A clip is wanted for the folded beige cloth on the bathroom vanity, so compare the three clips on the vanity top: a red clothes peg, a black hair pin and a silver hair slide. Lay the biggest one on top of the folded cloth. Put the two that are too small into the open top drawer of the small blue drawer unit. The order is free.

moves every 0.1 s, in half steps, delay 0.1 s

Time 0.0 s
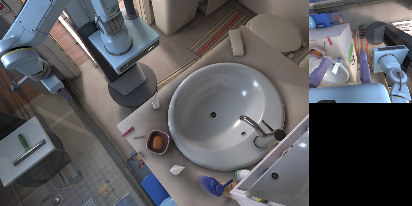C570 R396655326499600500429500571072e446586389

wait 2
R502502499501496502500
R503506498502492503500
R504512495506488505500
R503516493507482507500e502504489
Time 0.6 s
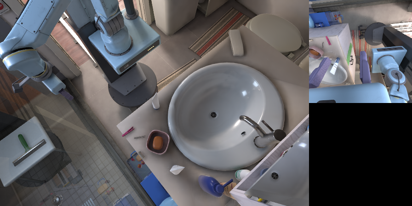C570 R397656325498600501426498568072e446587388

R504520492509476509500e499504491
R507522493511472512500e504506488
R511526488514468512500e506508481
R511530485516462513500e507510478
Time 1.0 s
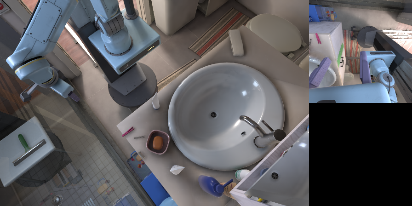C570 R398660323489599508416487552072e447588386

R510534483516458513500e505512477
R512536479516452513500e507512475
R514538478519448513500e506512474
R517540476522446514500e505514472
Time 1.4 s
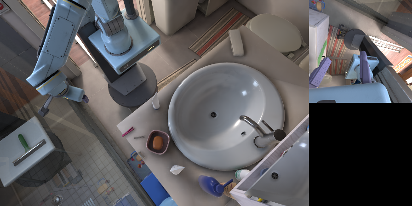C570 R400668319476596514405473518072e448590380

R519542472522444511500e504516470
R523546469524438510500e504518468
R526548467524436510500e503518469
R532550465523434508500e503518469
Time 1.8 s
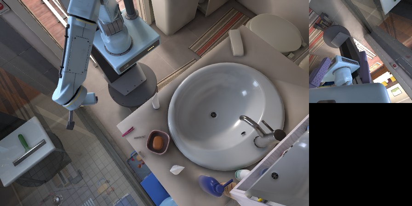C570 R405677313460590517411466470072e449594374

R533550464523434505500e501518470
R540552462525434504500e500520468
R544552462522434504500e498520470
R548552464521434502500e495520472
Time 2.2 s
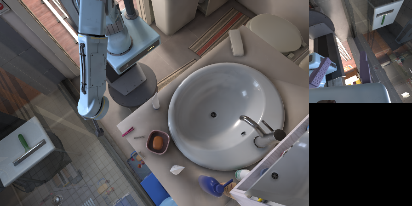C570 R413689305449586509439472426072e449598367

R553550468520436501500e493518473
R556548468520436501500e494518475
R560548470519438499500e494518475
R560546475518442497500e493518476
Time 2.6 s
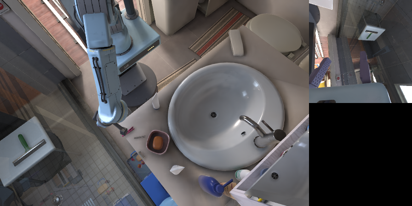C570 R424700297447584497483485403072e448602361

R562540476514444495500e492516479
R559536480512448496500e492514481
R557532484511452495500e490514483
R556528485509456496500e491512484
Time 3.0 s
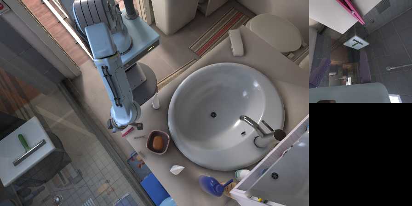C570 R438708292452587485524496403072e447606356

R551522489507462495500e492510486
R546518492505466497500e493508490
R538516495505472497500e494508492
R531512495503478498500e494506492
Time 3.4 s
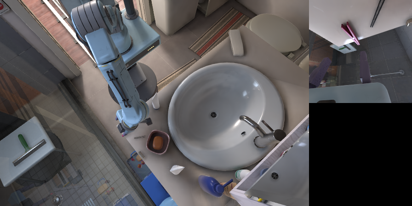C570 R448713290460589477550500413072e445609353

R524508495500484497500
R516506498500488497500
hold
R503500500
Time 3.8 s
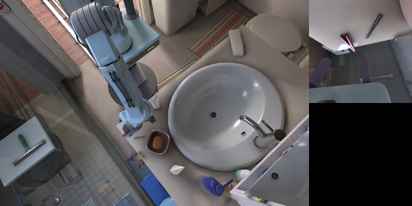C570 R453715289465590474560500420072e445610351

hold
hold
hold
R497502500500500500460
R496504501
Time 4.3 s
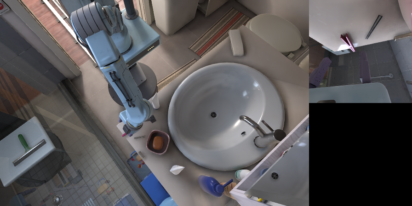C570 R453715289465590474559500420072e445610351

R495508503
R493508505
R493508505
R493508505
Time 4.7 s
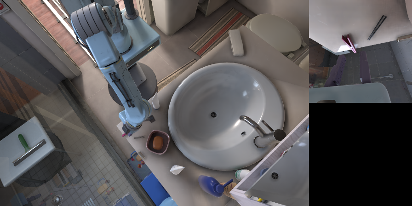C570 R452716289465590474560500420034e445610351

R495508503
R494508502
R494510502
R495510503
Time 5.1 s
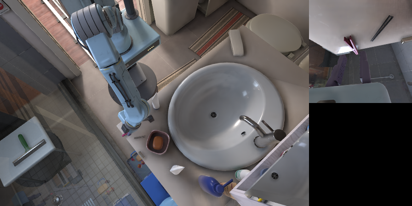C570 R451718290465590474559500420032e445610351

R497508502
R497508502
R498510501
R498510501
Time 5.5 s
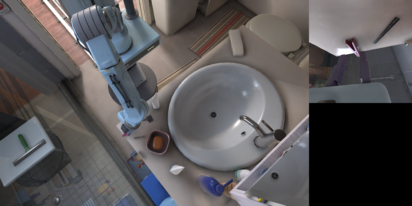C570 R450720291465590474559500420032e445611350

R500510500
R500510500
R500508500
R498508501
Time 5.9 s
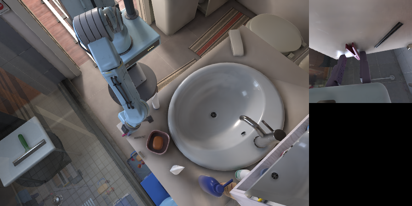C570 R450722291465590474559500420032e445612349

R500508500
R500500500
hold
hold
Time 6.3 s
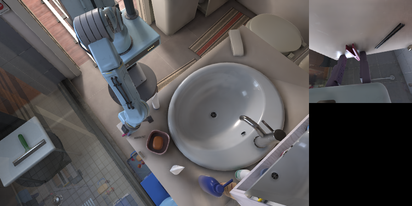C570 R450722291465590474560500420032e446612349

hold
hold
hold
R500500500500500500468
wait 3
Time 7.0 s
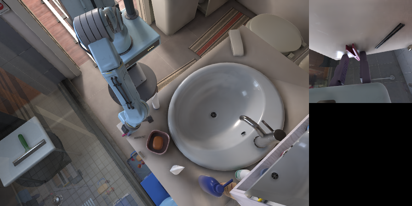C570 R450722291465590474559500420021e446612349

hold
hold
hold
R500488500
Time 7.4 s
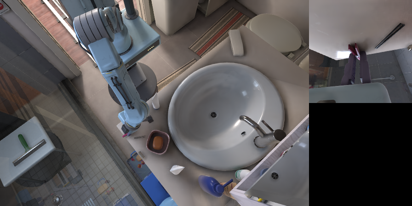C570 R450722291465590474559500420010e446612349

R500476500
R500462500
R500456500
R500470500
